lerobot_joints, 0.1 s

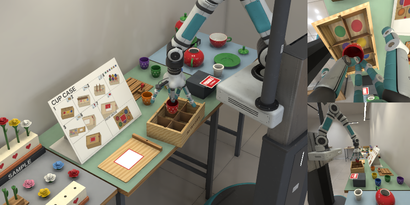R joints -40 21 130 -6 28 98, 373 244 149, 4 -3 -100, 60 -80 5, 1, tips 0 -7 146, 89 -29 145, 6 7 148, -6 7 148, -94 -31 143. Torso joints 753. Base. Camera -849 1550 1435, 58 -56 -59, -70 -71 -1
{"j1.pos": -39.5, "j2.pos": 20.8, "j3.pos": 130.5, "j4.pos": -5.9, "j5.pos": 27.8, "j6.pos": 97.6, "grip.pos": 1, "thumb_x.pos": 0.0, "thumb_y.pos": -6.8, "thumb_z.pos": 145.9, "index_x.pos": 88.9, "index_y.pos": -28.7, "index_z.pos": 144.9, "middle_x.pos": 6.1, "middle_y.pos": 7.1, "middle_z.pos": 147.6, "ring_x.pos": -6.3, "ring_y.pos": 7.0, "ring_z.pos": 147.8, "little_x.pos": -94.3, "little_y.pos": -31.1, "little_z.pos": 143.5, "t1.pos": 753.2, "forward.pos": 0.0, "left.pos": 0.0, "turn_left.pos": 0.0}

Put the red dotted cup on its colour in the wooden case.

{"j1.pos": -43.0, "j2.pos": 22.8, "j3.pos": 127.5, "j4.pos": -7.0, "j5.pos": 29.7, "j6.pos": 122.5, "grip.pos": 0, "thumb_x.pos": 0.0, "thumb_y.pos": 3.7, "thumb_z.pos": 139.7, "index_x.pos": 88.9, "index_y.pos": -28.7, "index_z.pos": 144.9, "middle_x.pos": -1.8, "middle_y.pos": -1.5, "middle_z.pos": 141.3, "ring_x.pos": 2.5, "ring_y.pos": -2.9, "ring_z.pos": 140.2, "little_x.pos": -99.3, "little_y.pos": -32.7, "little_z.pos": 139.8, "t1.pos": 753.2, "forward.pos": 0.0, "left.pos": 0.1, "turn_left.pos": 0.0}
